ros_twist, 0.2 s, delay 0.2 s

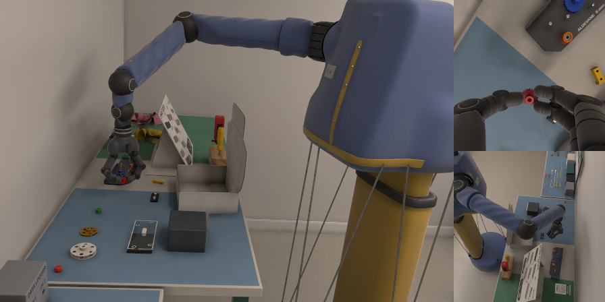R 772 -319 60, -2 -1 -100, -91 -41 2, 17, tips 0 -22 158, 15 17 160, -15 18 161. Camera 839 1090 666, -29 -90 -32, -96 28 8

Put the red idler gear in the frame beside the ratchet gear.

twist: {linear: {x: 0.005, y: -0.234, z: -0.005}, angular: {x: 0.02, y: -0.02, z: -0.07}}
gripper: {position: 0.002}
thumb: {thumb_x: 0.000, thumb_y: 0.000, thumb_z: 0.000}
index: {index_x: 0.000, index_y: 0.000, index_z: 0.000}
middle: {middle_x: 0.000, middle_y: 0.000, middle_z: 0.000}
